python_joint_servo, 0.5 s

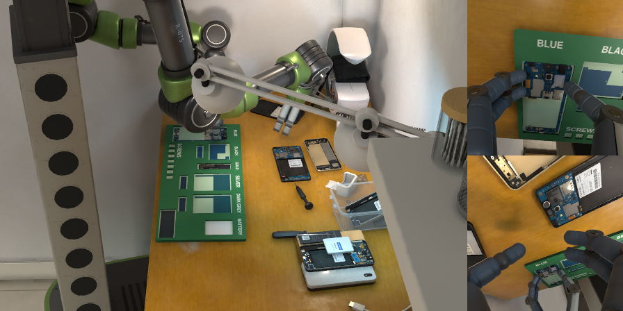R joints -24 5 87 32 -74 147, 427 17 55, -31 5 -95, -50 -85 12, 44, tips 0 -32 130, 12 29 131, -12 30 131. L joints -13 -24 110 39 -88 86, 276 107 24, 0 2 -100, -26 -97 -2, 48, tips 0 33 146, 12 -32 147, -12 -32 147. Torso joints 678. Base. Camera -116 -1398 1054, 23 78 -58, 96 -28 0
right.servo_j([-0.413, 0.090, 1.523, 0.553, -1.286, 2.572])
right.gripper.move(0.044)
right.move_thumb(0.000, -0.032, 0.130)
right.move_index(0.012, 0.029, 0.131)
right.move_middle(-0.012, 0.030, 0.131)
left.servo_j([-0.226, -0.425, 1.920, 0.682, -1.535, 1.496])
left.gripper.move(0.048)
left.move_thumb(0.000, 0.033, 0.146)
left.move_index(0.012, -0.032, 0.147)
left.move_middle(-0.012, -0.032, 0.147)
torso.move(0.678)
base.move(0.000, 0.000, 0.000)

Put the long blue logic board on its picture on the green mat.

right.gripper.move(0.045)
right.move_thumb(0.000, -0.031, 0.130)
right.move_index(0.012, 0.030, 0.130)
right.move_middle(-0.012, 0.030, 0.130)
left.servo_j([-0.228, -0.431, 1.962, 0.682, -1.561, 1.520])
left.gripper.move(0.050)
left.move_thumb(0.000, 0.035, 0.146)
left.move_index(0.012, -0.033, 0.147)
left.move_middle(-0.012, -0.033, 0.147)
